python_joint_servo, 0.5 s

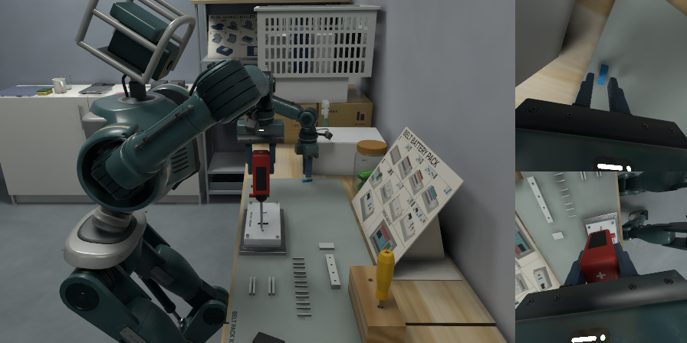R joints 129 22 -103 114 -56 79 -7, 326 -33 248, 0 -1 -100, -100 -4 0, 42. L joints 100 64 -116 84 96 -73 30, 481 433 43, 0 0 -100, 22 -98 0, 24. Torso joints 296. Base. Camera 355 -1007 643, -4 92 -38, 100 3 -1
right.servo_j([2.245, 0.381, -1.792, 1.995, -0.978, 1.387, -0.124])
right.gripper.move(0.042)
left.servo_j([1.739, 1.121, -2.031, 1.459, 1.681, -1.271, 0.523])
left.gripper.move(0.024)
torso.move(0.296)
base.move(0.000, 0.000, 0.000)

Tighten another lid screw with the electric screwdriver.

right.servo_j([2.278, 0.383, -1.765, 2.114, -0.957, 1.342, 0.016])
right.gripper.move(0.032)
left.servo_j([1.738, 1.121, -2.031, 1.459, 1.681, -1.270, 0.524])
